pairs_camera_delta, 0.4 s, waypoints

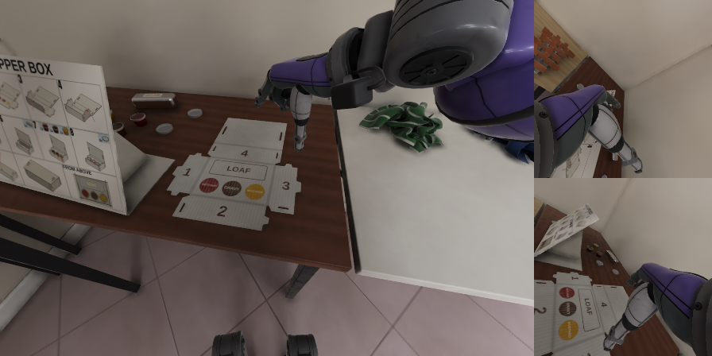R 20 -102 326, -19 44 88, -62 -75 24, 72, tips 15 -12 123, 15 106 124, 6 43 74, -10 40 66. L -385 -247 133, 6 -69 72, 96 -17 -24, 72, tips 15 12 123, 15 -105 124, 6 -44 75, -10 -40 66. Base. Head -5 50. Camera 1175, 0 -64 -77

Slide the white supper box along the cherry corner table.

R: position x=+0 y=+0 z=+0 grip=-1 thumb thumb_x=+0 thumb_y=+0 thumb_z=+0 index index_x=+0 index_y=+0 index_z=+0 middle middle_x=+0 middle_y=+0 middle_z=+0 ring ring_x=+0 ring_y=+0 ring_z=+0 | L: position x=+0 y=+0 z=+0 grip=+1 thumb thumb_x=+0 thumb_y=+0 thumb_z=+0 index index_x=+0 index_y=+0 index_z=+0 middle middle_x=+0 middle_y=+0 middle_z=+0 ring ring_x=+0 ring_y=+0 ring_z=+0 | base forward=+1 left=-44 turn_left=+3.0
